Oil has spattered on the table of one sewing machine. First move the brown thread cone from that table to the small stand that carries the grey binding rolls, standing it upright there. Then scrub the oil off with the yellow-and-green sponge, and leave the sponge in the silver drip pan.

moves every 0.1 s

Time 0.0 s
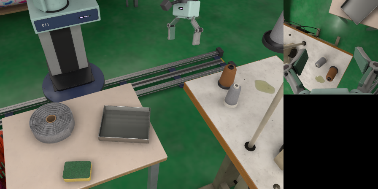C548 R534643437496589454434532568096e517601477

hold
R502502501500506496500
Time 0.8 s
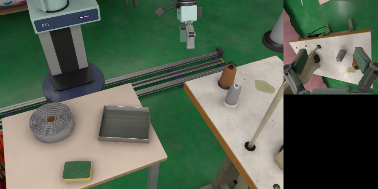C548 R538650440509590458501542591096e515605478

R515520511510555463500
R515520511513555464500
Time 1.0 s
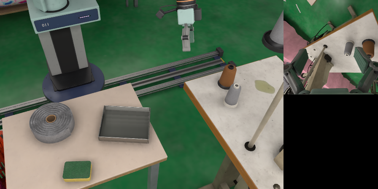C548 R541653442515590460536533587096e514608479

R515520511514555464500
R515519511517554464500
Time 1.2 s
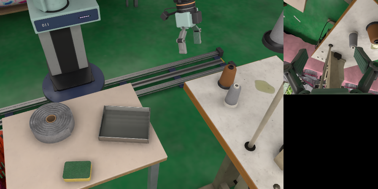C548 R543655443519590461559521578096e513611480

R515520511518554465500
R515520511521554466500
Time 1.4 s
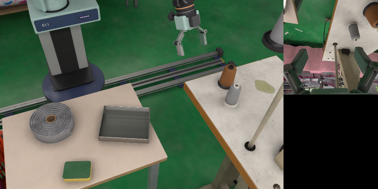C548 R545658445526589463582500558096e511614480

R515520511522554466500
R515519511524553467500
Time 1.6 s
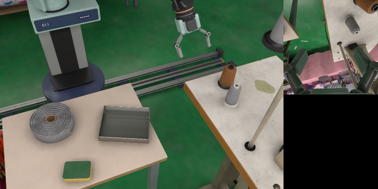C548 R548662447531588466593479530096e510618481

R515519511526553468500
R515519511528552468500
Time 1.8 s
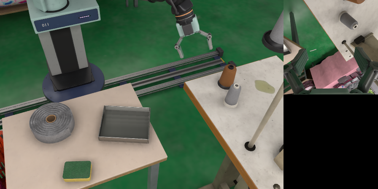C548 R551666449539586468589456490096e509621482

R515519511530551469500
R514519511532551470500
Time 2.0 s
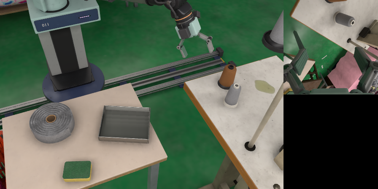C548 R552668450543585470578448466096e508625482

R514520511534550471500
R515520511535549471500
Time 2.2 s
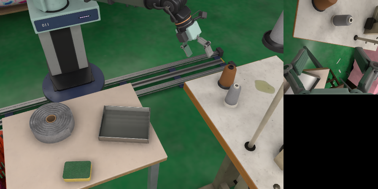C548 R555672453550582473549447431096e507629483

R517520512537548472500
R523523514538547473500
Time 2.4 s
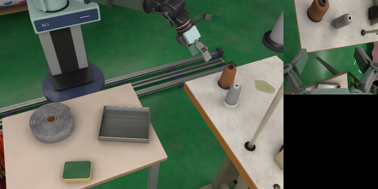C548 R558675454556579475521458412096e507633483

R531525517540546474500
R540528520535539478500
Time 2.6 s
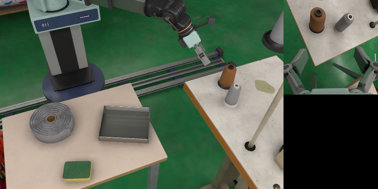C548 R561678456560577477499472404096e508638484

R548528522528529484500
R548525520518518490500
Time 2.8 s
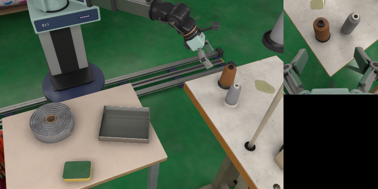C548 R571684461564574479476494403096e512643486

R541519516
R528512511504504498500
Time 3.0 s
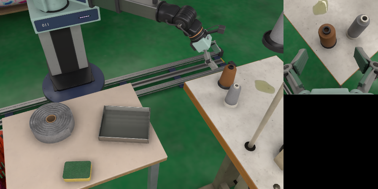C548 R577687463565573480471499404096e518647488

R515506506
hold
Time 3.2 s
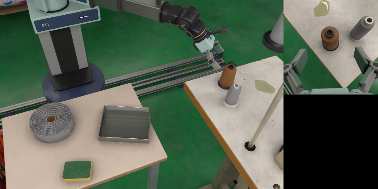C548 R579688464565573480470500405096e521648489

hold
hold
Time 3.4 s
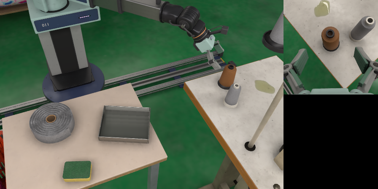C548 R580688464565573480470500405096e522648489

R501501500
R505508498
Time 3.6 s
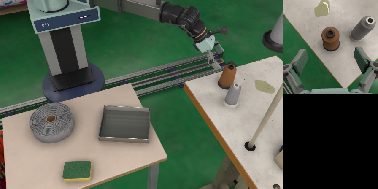C548 R580688464565573480470500405096e522648489

R511518497500500500495
R518529495
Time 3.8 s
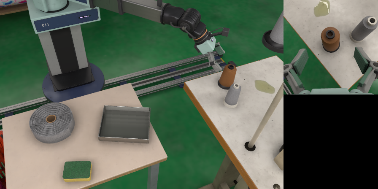C548 R582691464565573480470500405093e523650489

R523536493500500500492
R525539492
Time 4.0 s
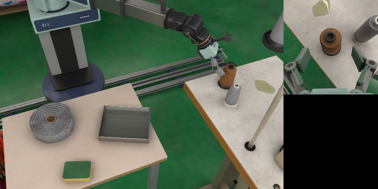C548 R586697463565573480470500405088e526655488

R525539492
R521534493
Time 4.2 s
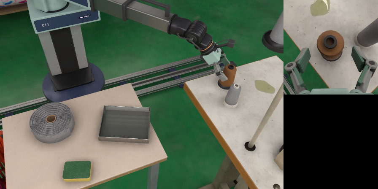C548 R590703462565573480470500405088e530660487

R517526495
R510516497
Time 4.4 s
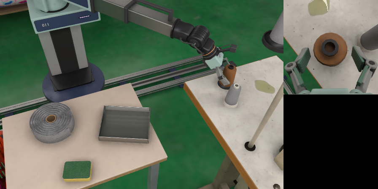C548 R592707461565573480470500405088e533664486

R505508499500500499497
hold
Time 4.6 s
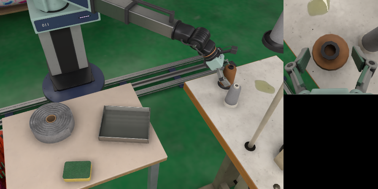C548 R593708461565573480470500405088e535666485

R500501500500500500460
R500500500500500500460
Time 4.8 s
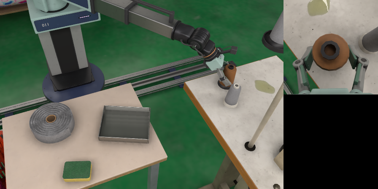C548 R593709461565573480470500405061e534666485

R500500500500500500460
R500501500500500500490
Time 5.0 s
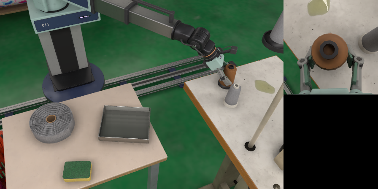C548 R593708461565573480470500405060e534666485

R500501500500500500490
R500500500500500500490
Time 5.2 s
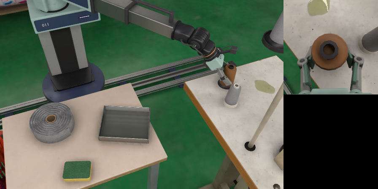C548 R593708461565573480470500405059e534666485

hold
hold
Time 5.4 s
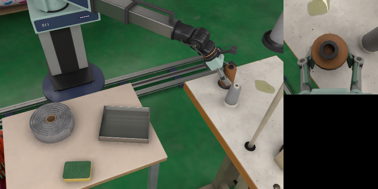C548 R593708461565573480470500405059e534666485

hold
hold
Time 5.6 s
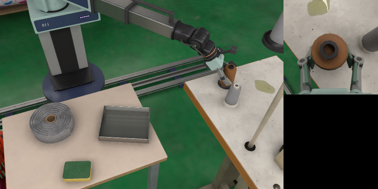C548 R593708461565573480470500405059e534666485

R496488498
R489476495
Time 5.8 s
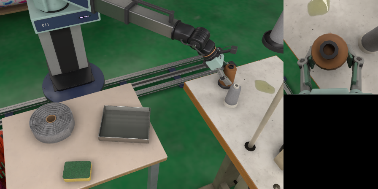C548 R593707460565573480470500405059e534666485

R473466492500502500500
R457464490500504500500
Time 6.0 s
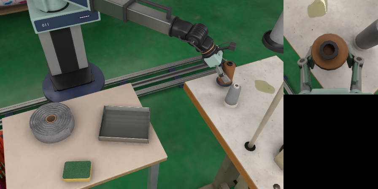C548 R588702459565573479469500405059e532661485

R442473491500506500500
R434483492500507500500
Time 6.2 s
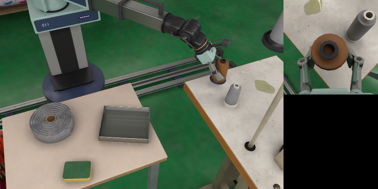C548 R579697457564573477466500406059e524657484

R429494492500507500500
R428500493500508500500
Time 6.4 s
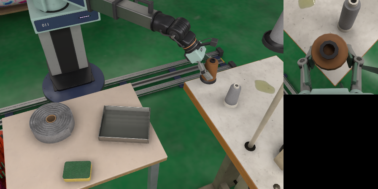C548 R568696456564573474462500407059e514655485

R427503493500508500500
R427504493500508500500
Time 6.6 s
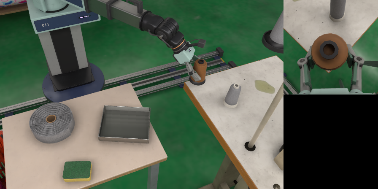C548 R556697455562573472458500409059e503656486

R427504490500509500500
R428504487500509501500
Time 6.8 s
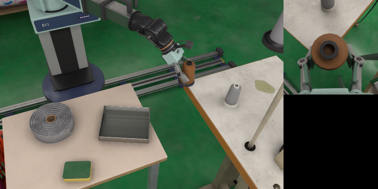C548 R544697453561573469454501411059e493657487

R429504482500509501500
R430504477500509501500
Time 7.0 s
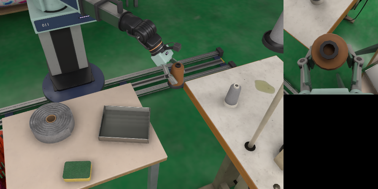C548 R533698450559573466450500414059e483657487

R433504471500509500500
R435504465499509500500
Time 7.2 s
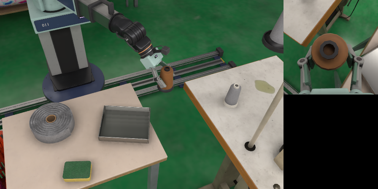C548 R522699445558573463446501416059e474658485

R439504459499509500500
R443504454499510500500
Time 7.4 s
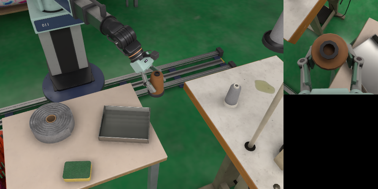C548 R512700438556573460442500419059e466658482

R447504449500510500500
R451504445500510501500
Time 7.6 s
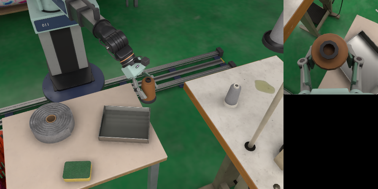C548 R506700432554572458438500421059e460659477

R456504441500509501500
R460504439500509501500
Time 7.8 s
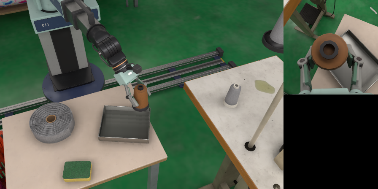C548 R499701423552573455434500425059e455659470

R462504437500509500500
R464504436500509500500
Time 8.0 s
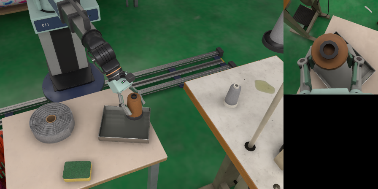C548 R491702410549573452430500429059e452660462

R464505435500508500500
R465506436500508500500
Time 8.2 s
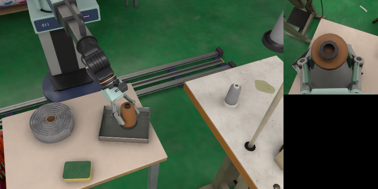C548 R487702403547573451427500431059e449661453

R466513439499508500500
R468520443499507500500
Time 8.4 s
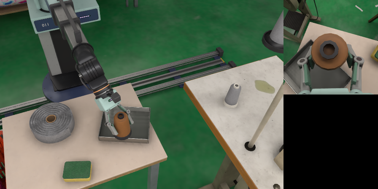C548 R480704390545573448424500435059e445662444

R471532453499506501500
R475540464
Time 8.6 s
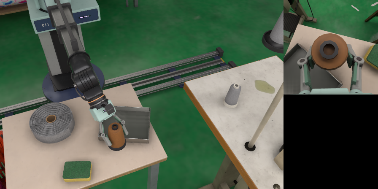C548 R477708384543573447422500437059e442666437

R482541478
R488535487500501500500
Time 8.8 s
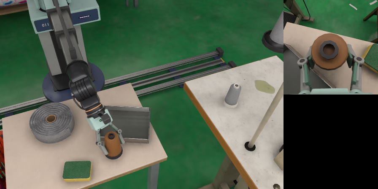C548 R473717379542573446421500438059e440672433

R493523494
hold
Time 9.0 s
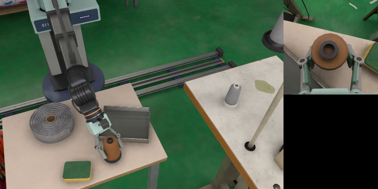C548 R472720378542573446421500438059e439676432

hold
hold
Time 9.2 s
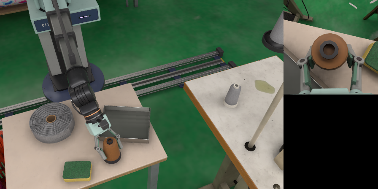C548 R472721378542573446421500438059e439677432

hold
R500501501
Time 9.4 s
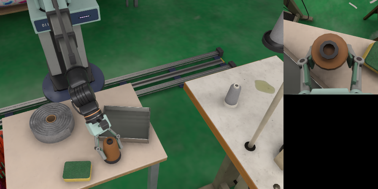C548 R472721378542573446421500438059e439677432

R500503501
R500505500
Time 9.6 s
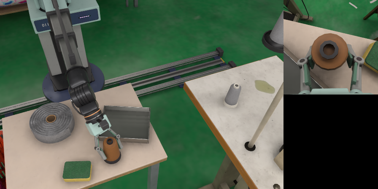C548 R472721378542573446421500438059e439677432

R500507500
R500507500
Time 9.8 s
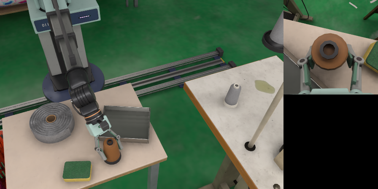C548 R472723378542573446421500438059e439678432

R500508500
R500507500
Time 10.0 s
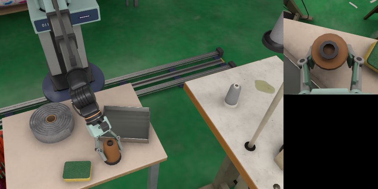C548 R472723378542573446421500438058e439679432

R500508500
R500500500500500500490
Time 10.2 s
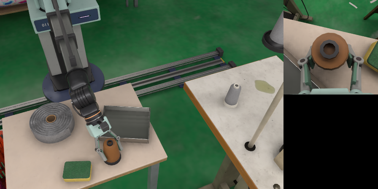C548 R472724378542573446421500438059e439680432

R500498500500500500490
R500497500500500500490
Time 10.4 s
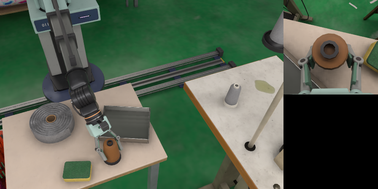C548 R472723378542572445421500438058e439679432

hold
hold
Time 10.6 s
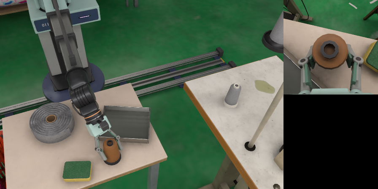C548 R472723378542572445421500438058e439679432

hold
R500500500
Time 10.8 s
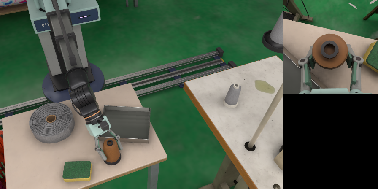C548 R472723378542572445421500438058e439679432

hold
hold
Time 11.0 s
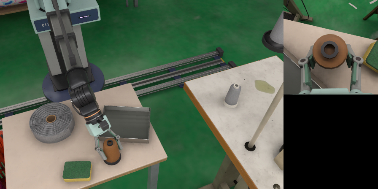C548 R472722378542572445421500438057e439679432

hold
hold
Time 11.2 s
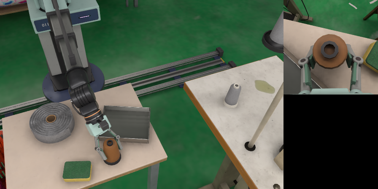C548 R472722378542572445421500438057e439678432

R500503500500500500539
hold
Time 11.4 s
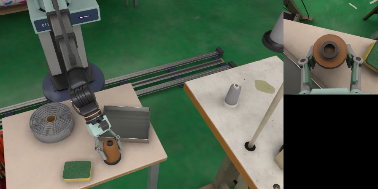C548 R472722378543572445421500438057e439678432

hold
hold
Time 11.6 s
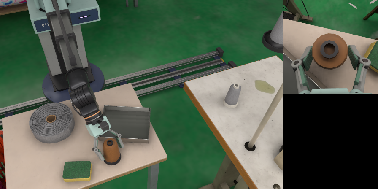C548 R472723378542572445421500438086e439679432

hold
hold
